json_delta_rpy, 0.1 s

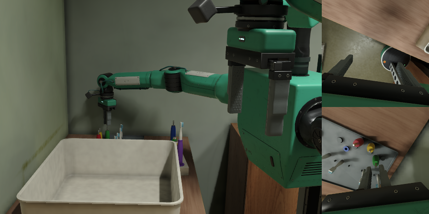R 508 -859 96, -1 0 -100, 35 -94 -1, 19. L 433 487 474, 0 0 -100, 0 -100 0, 110. Base. Camera 685 968 606, -23 -95 -23, -97 23 2

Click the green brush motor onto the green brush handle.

{"right": {"position": {"x": -0.5, "y": 0.1, "z": 0.3}}, "left": {"position": {"x": -0.3, "y": 0.0, "z": 0.1}}}
